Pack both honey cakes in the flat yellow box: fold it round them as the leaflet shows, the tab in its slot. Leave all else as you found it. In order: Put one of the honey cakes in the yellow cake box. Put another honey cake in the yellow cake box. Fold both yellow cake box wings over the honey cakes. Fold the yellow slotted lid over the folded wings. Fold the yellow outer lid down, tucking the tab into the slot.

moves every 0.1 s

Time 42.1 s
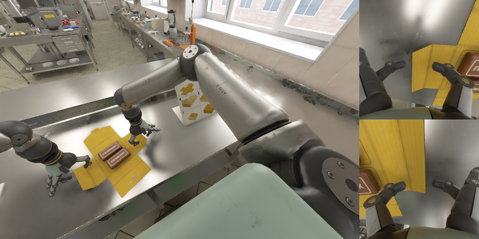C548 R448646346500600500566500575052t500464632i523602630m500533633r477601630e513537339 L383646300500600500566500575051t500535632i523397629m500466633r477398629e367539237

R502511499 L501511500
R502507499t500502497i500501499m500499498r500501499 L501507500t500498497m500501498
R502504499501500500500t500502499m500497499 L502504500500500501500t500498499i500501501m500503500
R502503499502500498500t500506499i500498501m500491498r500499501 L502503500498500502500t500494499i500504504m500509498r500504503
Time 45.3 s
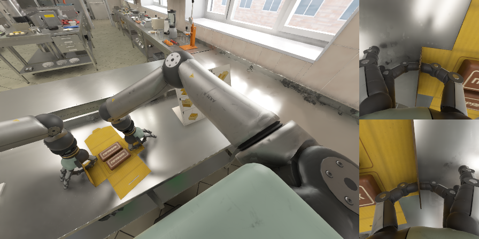C548 R446650339510599511568485572000t500491627i523584642m500506629r477584642e502539332 L387650304490599489567514573000t500510627i523415642m500495629r477416642e375540252

R507498479500505501500t500508494i500498501m500481486 L508498496501506500500m500519486r500502501
R508498477499506500500t500509494i500497502m500480486r500498501 L508498496501507500500t500491494i500503502m500520485r500503502
R508499475499507500500m500479485r500498501 L508498495500508499500i500503501r500504502
R509499474500507501500t500509493i500497501m500479484r500497501 L509499495500508499500i500503501m500521484
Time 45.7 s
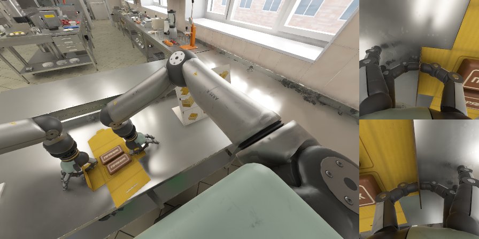C548 R450650330511599510574485565000t500491627i523582643m500506629r477582643e504539334 L388650301489599491575514565000t500509627i523419643m500494629r477419644e374539250

R510499472500508501500t500510493i500498501m500478483r500497502 L510499495500508500500t500490493m500522483r500502501
R510499472500508500500i500498501m500477483 L510498495501509500500i500502501r500502501
R510498473499508500500t500510492i500498501m500477482r500498501e500500500 L510498495501509499500m500523482r500502501
R509498474499507501500r500498501 L510499494500508499500i500502501r500502501
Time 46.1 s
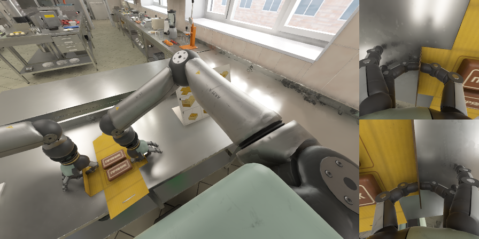C548 R456650320512599508582486556000t500491627i523579644m500506629r477579645e506539335 L390650298489599492582514556000t500509627i523421644m500494629r477421645e373538248

R508499477500507501500 L509499495500507500500
R507499479500506500500 L508499496500506500500
R506499482499505500500 L507499496500505500500
R504499487 L506499497500504500500
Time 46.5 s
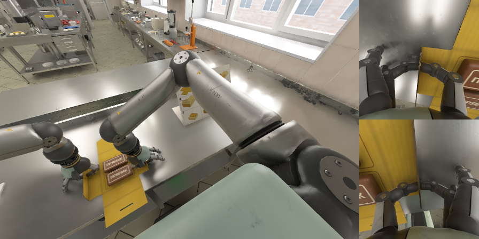C548 R459650312512599507586486549000t500491627i523579645m500506629r477578645e506540335 L392650296488599493586514549000t500509627i523422645m500495629r477421645e372538247

R502499492500502500500 L505499498500503500500
hold
R500499497
hold
R499499498
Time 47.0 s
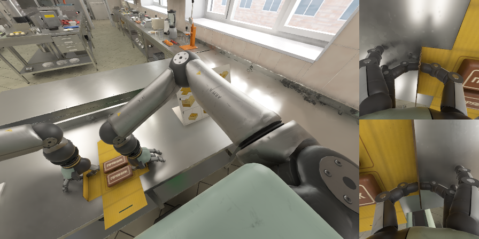C548 R460650311513599507587486548000t500491627i523579645m500506629r477578645e506540335 L392650296488599493587514547000t500509627i523422645m500495629r477421645e372538247

L503498500
R499496498 L504496500
R498493498 L504492500
R497489498 L505489501
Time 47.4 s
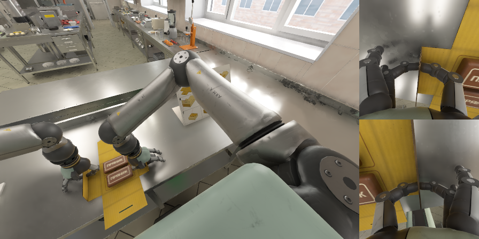C548 R460649311513599507587485548000t500491627i523579645m500506629r477578645e506540335 L392649296488599493587514547000t500509627i523422645m500495629r477422645e372537247

R496487497 L506487502
R494485496e495486494 L508485503
R493485495e492479490 L510484504
R491485495e493483491 L512485505
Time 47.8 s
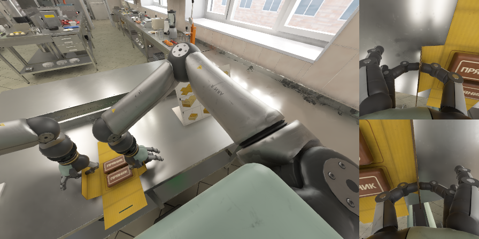C548 R458643310513599507587486548000t500491627i523579645m500506629r477578645e504534333 L394643297487599493587514547000t500509627i523422645m500495629r477422645e373534247

R490487494t500508494m500482487r500499500e493492493 L512488505t500492495m500518487r500501500
R489490494t500503498m500493496r500499500e492495493 L513490506t500497498m500507496r500501500
R490493494t500499500m500500501r500501500 L513493506t500501500m500501500r500499500
R491497494500500501500m500501500r500501500 L512497505501500499500m500499500r500499500
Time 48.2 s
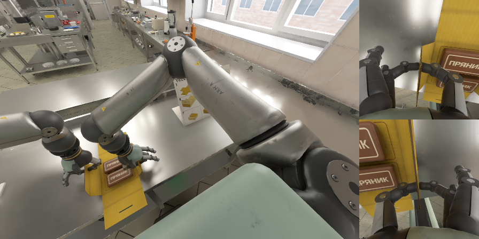C548 R453639307513599507587486548000t500490627i523579645m500506629r477578645e501531330 L398639299487599493587514547000t500510627i523422645m500494629r477422645e375532250

R492501495499500502500 L510501504501500498500m500501500
R492503496 L509503504501500498500m500501500
R493503496499500503500t500498500m500500499 L510503505502500498500t500502500m500500499
R492503495498500504500t500493501i500504498m500505501r500504498 L511503505502500497500t500507500i500496498m500495500r500496498
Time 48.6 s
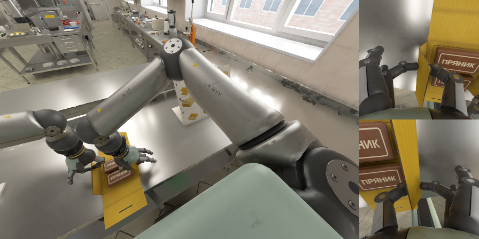C548 R450639306510599506587488548002t500489627i523579645m500509628r477579645e500531330 L402639302490599495587511548002t500511627i523422645m500492628r477421645e375532251

R491504494498500503500t500495501i500510495m500504502r500510495 L511504505501500496500t500505501i500490495m500496502r500490495
R490503494498500503500t500493501i500513493m500508504r500513492 L511504505501501496500t500507501i500486493m500492503r500487493
R491502494497500504500t500497501i500513492m500508506r500513492 L511503505502500496500t500503501i500485491m500491505r500488492
R493502495497500505500t500495501i500513491m500513507r500512492 L509502504503500495500t500506501i500488491m500486507r500491494
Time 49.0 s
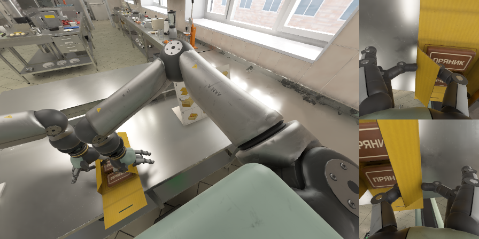C548 R445639303505600503588495548011t500483628i523591638m500512626r477591638e500533331 L406640304495600498588505548011t500517628i523408638m500489625r477409639e375534251

R495501496496500507500t500498501i500511492r500510492 L507500503504500493500t500502501i500491493m500488508r500493494
R496498497495500509500t500495500m500516507r500507494 L506498502505500491500t500505501i500493494m500484508r500491493
R496495497494500511500t500498500i500504497m500513507r500505496 L506496502506500488500t500502500
R496492497492500514500t500495500m500515506 L507493503507500486500t500506501i500497498m500484506r500495496
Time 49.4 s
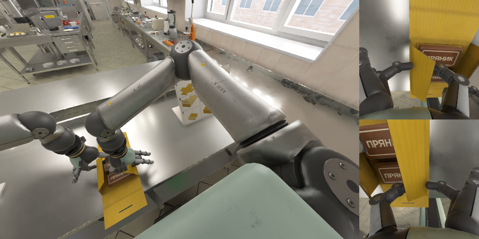C548 R442638302492600496587509548025t500479628i523602630m500521630r477601630e507534335 L409638305508600505588490547024t500521629i523399630m500479630r477399631e370536243

R495490496491500515500t500497501i500501499m500510505 L508490503508500485500t500503500m500489505
R494489495492500515500t500494501m500510502 L509489503508500485500t500505501m500489503
R493489495492500514500t500492502m500510500 L510489504508500486500m500494501
R493490495493500512500t500490501i500502498m500509498 L509490504506500489500t500506501m500495499
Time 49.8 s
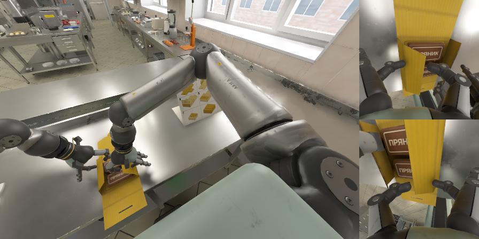C548 R439633299471594484583533545043t500474629i523601631m500535634r477602629e522538343 L413634307529594516583467545043t500525629i523397629m500464634r477398629e365540231

R495493496496500508500t500490503m500509499 L508491503504500493500t500508500m500496497
R497498497498500505500t500493502 L506495502t500510504m500494499
R499502498m500502500 L504499501500500500500t500507504m500498498
R500503499499500501500m500499500 L503500501499500502500t500507506m500497503e503494508
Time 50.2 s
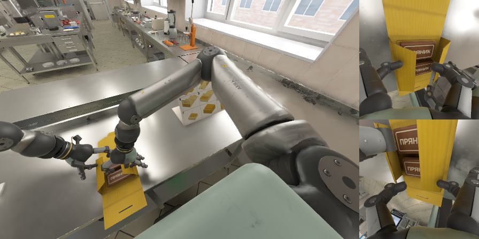C548 R436632298464591481580541544060t500465632i523601631m500542633r477602629e525540345 L415631308535592519581461544057t500534632i523397629m500460632r477398629e364541229

R501503499m500497501 L503498501498500504500m500499503
Rm500496501 L503497501497500505500t500506506m500496508
Rm500496501 L504497501497500506500t500504504m500501504
Rm500496501 L505498501497500506500t500504504m500499507
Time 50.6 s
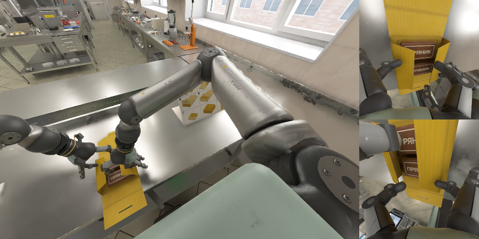C548 R436633298463591480580542544056t500464632i523601631m500538633r477602629e525541344 L416631309528595515583468545066t500541638i523397629m500457638r477398629e366537234

Rm500496501 L505499502497500506500t500499500m500501504
L505500502497500506500t500502503m500498507
Rm500497500 L506501502497500506500t500501502m500500505
L507502502497500506500t500504504m500496507
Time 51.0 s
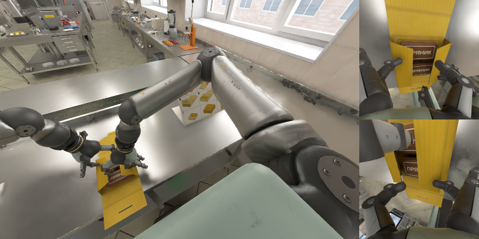C548 R436633298463591480580542544052t500464631i523601631m500534634r477602629e525541345 L418631310519598511586478546069t500543642i523397629m500457645r477398629e370534241

L507502503497500505500t500502503m500498504
L506501502498500504500t500505503m500494504
L505501501499500503500t500507501m500491501
L503500500499500502500t500510501m500487500
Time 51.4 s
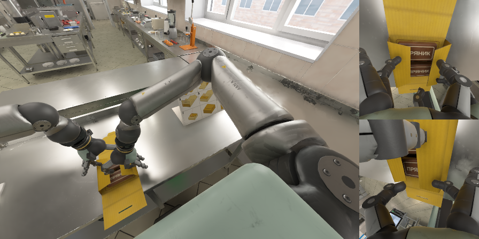C548 R436633298463591480580542544051t500464631i523601631m500533633r477602629e525541344 L420631311513599507587485547079t500548645i523397629m500452650r477398629e373532247

Lt500511500m500484498
Lt500508500m500486497
Rm500500499 Lt500504500
Lm500496498
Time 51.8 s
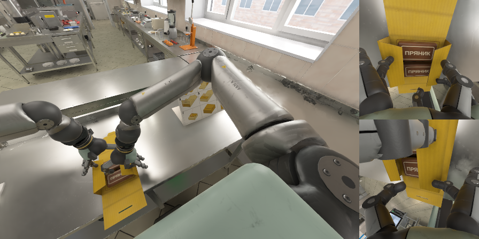C548 R436633298463591480580542544051t500464631i523601631m500533633r477602629e525541344 L420631311512599507587487547104t500558645i523397629m500436647r477398629e374532248

Lm500501499
R500499499m500501500 Lm500504500
Lm500506500
Lm500506500
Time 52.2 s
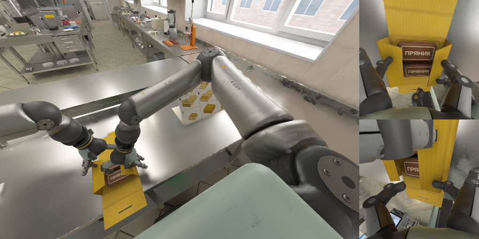C548 R436633298463591480580542544051t500464631i523601631m500533632r477602629e525541344 L420631311512599507587486547104t500558645i523397629m500437646r477398629e374532248

Lm500507500
Lm500506501
Lm500505501
Rm500501501
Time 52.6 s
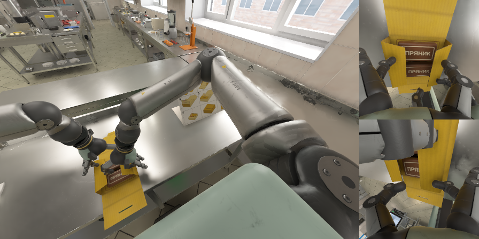C548 R436633298463591480580542544052t500464631i523601631m500533632r477602629e525541344 L420631311512599507587486547098t500559645i523397629m500443646r477398629e374532248

hold
hold
hold
hold
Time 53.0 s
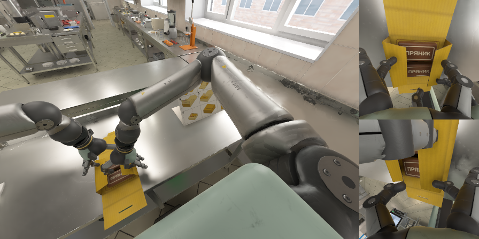C548 R436633298463591480580542544052t500464632i523601631m500534633r477602629e525541344 L420631311512599507587486547096t500558645i523397629m500444646r477398629e374532248

L501503500498500505500
R501499499 L502505500495500509500
R504495498500503500500 L503505501496500508500m500500501
R507491496500507499500 L502503501498500505500
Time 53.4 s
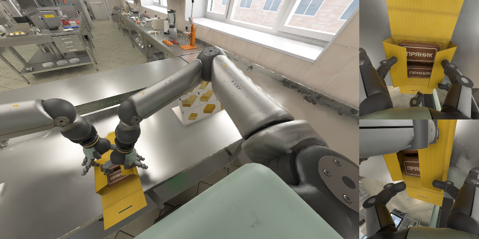C548 R437631297463591481581541541052t500464632i523601631m500534633r477602629e525541344 L420633311502600501588498547096t500558645i523397629m500445647r477398629e379531255

R511493489501510498500 Lm500499501
R518499481502512498500e496494498
R527505472501515498500e493497497
R534508465501517498500
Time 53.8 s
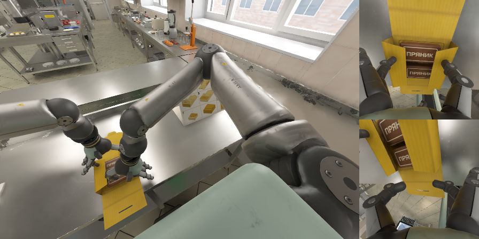C548 R446632288463592490589539524052t500464632i523601631m500534633r477602629e524538344 L420633311501600501588499547098t500558645i523397629m500443647r477398629e380530257

R536512463500517498500 Lm500501500
R533515464500517499500 Lt500499500
R531521467500517500500 Li500501501m500501500r500501500
R526525472500516501500 Lt500499500r500501501
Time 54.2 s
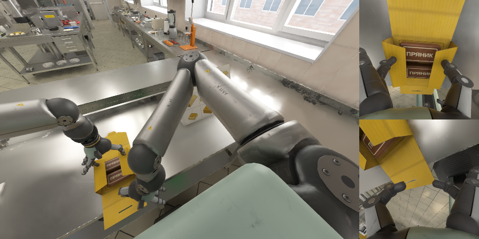C548 R460640274462592499592538501052t500464632i523601631m500534633r477602629e511542339 L420633311501600501588499547097t500558645i523398630m500443647r477399630e380531257

R518528481500514501500 Li500502501r500501501
R507527492501511501500e474521486 Lr500502502
R498521498501509501500e483515489 Li500501501r500501501
R491512501500507501500 Li500501501
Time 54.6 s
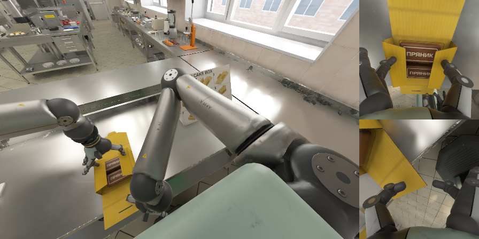C548 R462651271460591506590540486052t500464632i523601631m500534633r477602629e499551332 L420634311501600501588499547097t500558645i523399631m500443647r477399631e380531257

R483506503500506500500
R478501505500505500500
R484490504500505500500 L501500499499500500500
R493479503500507500500
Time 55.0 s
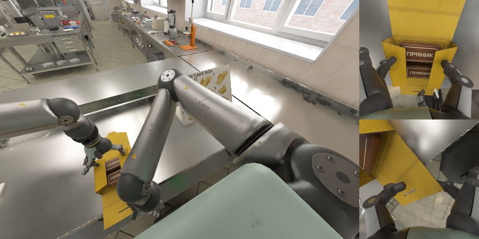C548 R454649273461592509589540478053t500464632i523601631m500534633r477602629e497551330 L420633311501600500588499547097t500557645i523401632m500443647r477399631e380531257

R498474503500509500500m500499500 L501501499499500499500
R498472505500513499500e492464488 L501501499498500498500
R496471509500518497500m500499499e492457485 L500500500497500498500
R495472513499521496500e498455485 L500500500497500498500
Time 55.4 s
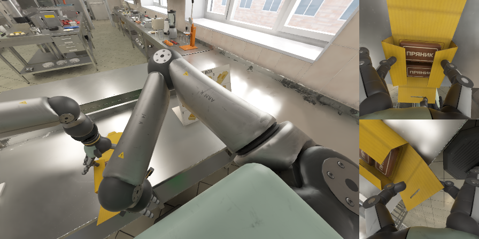C548 R453637276466593517583538458053t500464632i523601631m500535633r477602629e493536325 L420633311503600497588499547097t500557645i523401632m500443647r477399631e381531258

R495474518498527496500e503459488 L501501500497499498500
R495475523498532496500m500498499e506462490 L501501500497500498500
R496477526497536497500e507469491 L501501500497500499500
R496480528497538498500e508478495 L501501499498500499500
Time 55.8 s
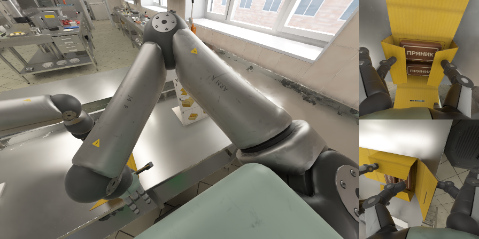C548 R451627287482595526553532421053t500464632i523601631m500535633r477602629e495519320 L420634312505600492588499548097t500557645i523401632m500443647r477399631e382531259

R497485530498539498500m500498499e507481494
R496489531498538498500e506489498
R494493531497535499500m500498500e506494502
R494498531497531500500m500498500e504495501
